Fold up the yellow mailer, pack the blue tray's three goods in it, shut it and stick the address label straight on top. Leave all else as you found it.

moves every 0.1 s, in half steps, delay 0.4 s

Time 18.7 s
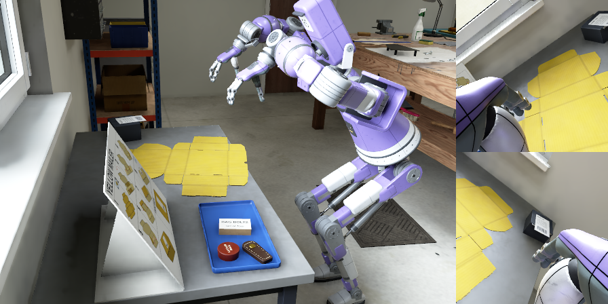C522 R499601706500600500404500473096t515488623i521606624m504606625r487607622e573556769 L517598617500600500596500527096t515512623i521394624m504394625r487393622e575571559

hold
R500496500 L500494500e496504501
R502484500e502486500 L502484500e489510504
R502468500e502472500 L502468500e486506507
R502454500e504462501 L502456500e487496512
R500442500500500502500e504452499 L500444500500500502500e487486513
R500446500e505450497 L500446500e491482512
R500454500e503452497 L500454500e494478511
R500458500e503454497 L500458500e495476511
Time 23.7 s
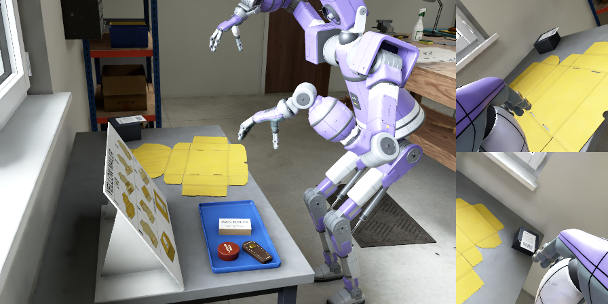C522 R499569706500600500404500473096t515488623i521606624m504606625r487607622e575524767 L529625586483598506593518468096t515512623i521394624m504394625r487393622e619621562

R500500502
R499504506
R499508516
R496516526500498502500
R496524536
R496534544498496502500e504560536
R498542547498496500500e504576540
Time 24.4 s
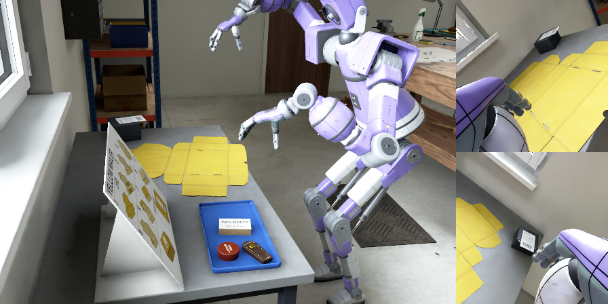C522 R499569707500600500404500473096t515488623i521606624m504606625r487607622e575524768 L529625586484598506593518468096t515512623i521394624m504394625r487393622e620621562

R498552547498494500500e504588538
R497564540498492500500
R499574533498488500500
R501582523498486502500
R502586509498484502500
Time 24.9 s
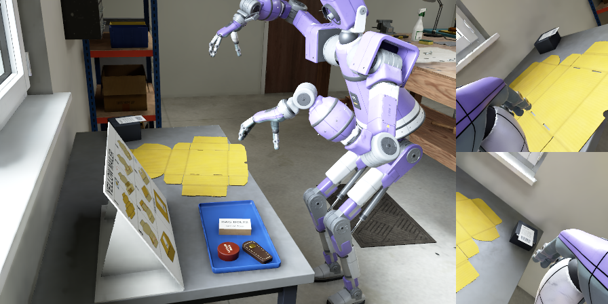C522 R498576716499600499404499470096t515488623i521606624m504606625r487607622e576536775 L529624586483598506593518468096t515512623i521394624m504394625r487393622e620621562

R503588488498482502500e495626497
R503590470498478502500e489624483
R504584454497476503500e486622470
R505578440495476503500e483620457
R506566428495476505500e481612447
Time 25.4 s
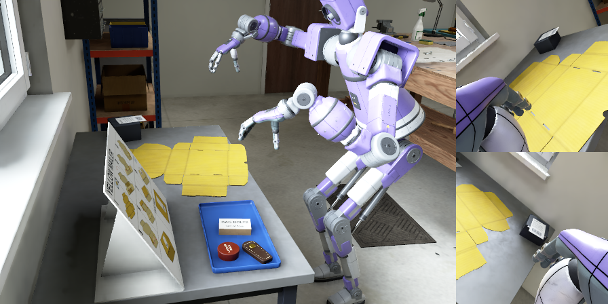C522 R498598723499600496409497459096t515488623i521606624m504606625r487607622e577565781 L529625586484598506593518468096t515512623i521394624m504394625r487393622e620621562

R506554419496474507500e480598442
R507546413496474509500e479588436
R506532415496476509500e481574436
R508524418496478509500e481564436
R508516428498482508500e484550443
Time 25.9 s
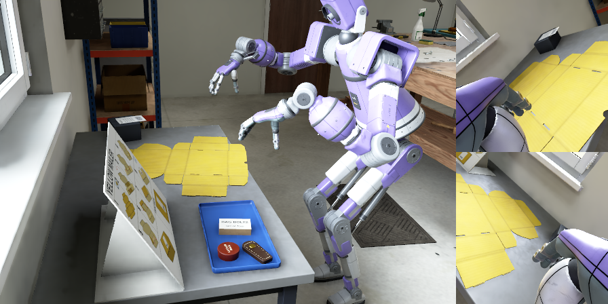C522 R499617708497600492420492441096t515488623i521606624m504606625r487607622e573596773 L529625586484598506593518468096t515512623i521394624m504394625r487393622e620621562

R507510440498484508500e488538452
R506504454499488506500e492526463
R505502468497492503500e495518474
R501500484e497510487
hold
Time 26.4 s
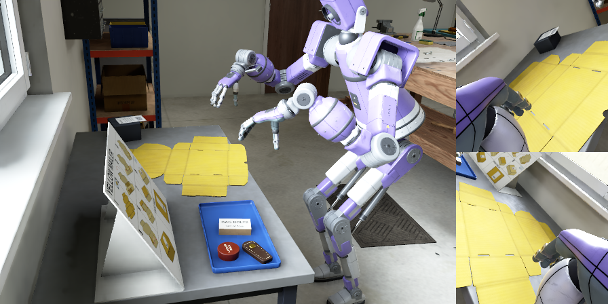C522 R501624688491599488434485427096t515488623i521606624m504606625r487607622e568615757 L529625586484598506593518468096t515512623i521394624m504394625r487393622e620621562

R500500500
hold
hold
B503501499
B512503498
B526507495
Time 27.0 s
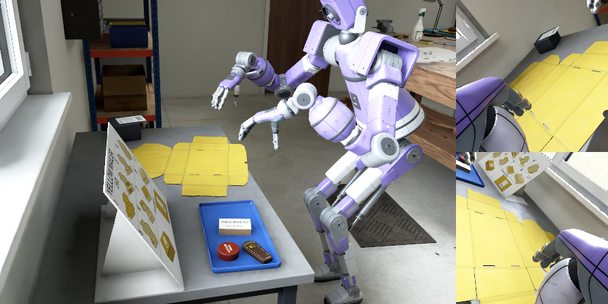C522 R501625682489599486438483424096t515488623i521606624m504606625r487607622e567619751 L529625586484598506593518468096t515512623i521394624m504394625r487393622e620621562

B541510492
B552513489
B559515488
B561515488
B557514488
B550513489
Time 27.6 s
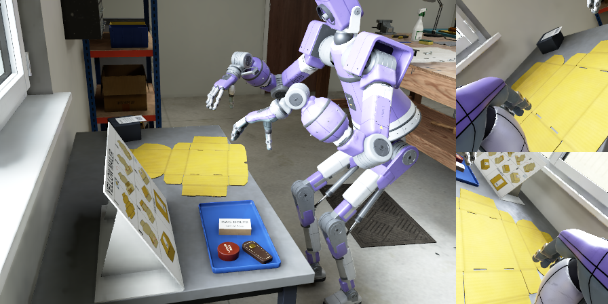C522 R494624679489598486437482425096t515488623i521606624m504606625r487607622e560619747 L520624582483598506593518467096t515512623i521394624m504394625r487393622e610621557

B538510492
B525506495
B511503498
hold
hold
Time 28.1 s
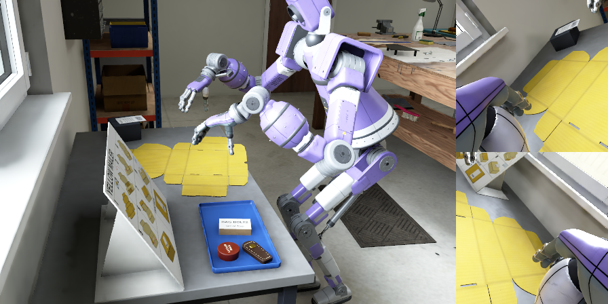C522 R469625671489599487434483427096t515488623i521606624m504606625r487607622e537619736 L492625573484598507591517463096t515512623i521394624m504394625r487393622e579621543

hold
hold
hold
hold
hold
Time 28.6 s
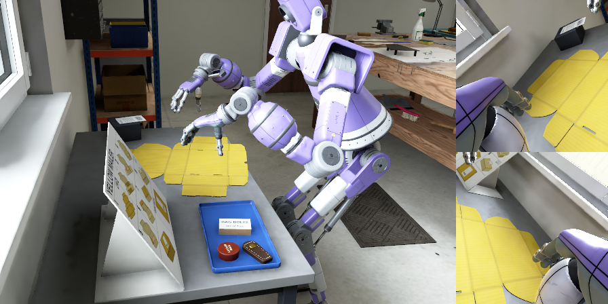C522 R462624668489598487433483428096t515488623i521606624m504606625r487607622e532619733 L483624570484598507591518462096t515512623i521394624m504394625r487393622e572621541

E501509
E505531
E510559
E513577
E513573
